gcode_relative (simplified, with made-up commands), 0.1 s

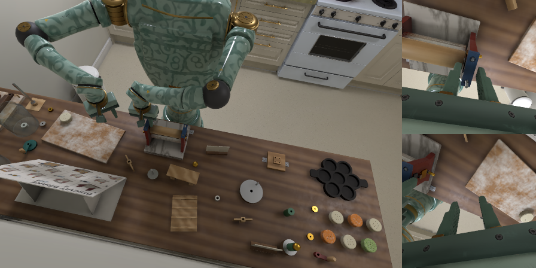R 361 -225 219, -8 0 -100, 63 -78 -5, 36. L 322 -86 160, -1 0 -100, -1 -100 0, 28. Base. Camera 804 178 1014, -49 -2 -87, -17 98 8

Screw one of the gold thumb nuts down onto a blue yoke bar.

T1 G91 G1 X11.7 Y-2.5 Z-3.4 A0.4 B-0.8 C7.1 S46.1
T2 G91 G1 X-0.7 Y-0.8 Z12.0
